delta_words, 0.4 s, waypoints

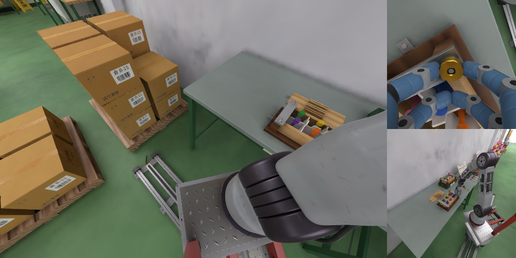R 547 423 177, -4 99 12, -95 0 -30, 21, tips 19 -18 147, 18 19 147, -18 5 143, -18 -7 143. Base. Camera 519, 0 83 56, 100 0 0

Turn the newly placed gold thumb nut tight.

R left 2 near 1 ccw 7 open 4t500498500i500502500m500501500r500499500 B501500500
